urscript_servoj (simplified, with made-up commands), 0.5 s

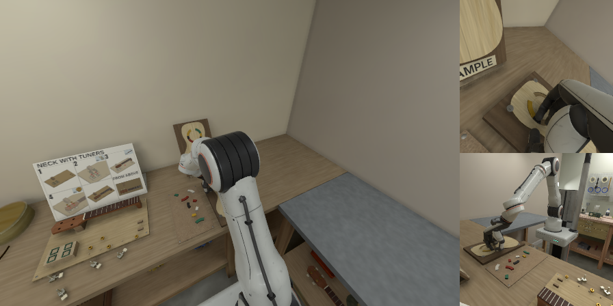R joints -5 25 107 -60 63 96, 618 -68 26, -1 5 -100, 17 -98 -5, 9, tips 24 46 155, 24 90 159, 9 62 106, -14 57 94, -30 56 84. Torso joints 522. Base. Camera 20 119 726, 74 -35 -58, -43 -90 0
servoj([-0.0875, 0.4365, 1.8595, -1.0544, 1.1052, 1.6779])
rq_move(238)
set_thumb([0.024, 0.046, 0.155])
set_index([0.024, 0.090, 0.159])
set_middle([0.009, 0.062, 0.106])
set_ring([-0.014, 0.057, 0.094])
set_little([-0.030, 0.056, 0.084])
set_torso([0.522])
set_base([0.000, 0.000, 0.0000])

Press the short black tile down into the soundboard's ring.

servoj([-0.0871, 0.4767, 1.8654, -1.0581, 1.0638, 1.7212])
rq_move(239)
set_index([0.024, 0.089, 0.159])
set_middle([0.009, 0.062, 0.105])
set_ring([-0.014, 0.057, 0.093])
set_torso([0.521])
set_base([0.000, 0.000, 0.0002])
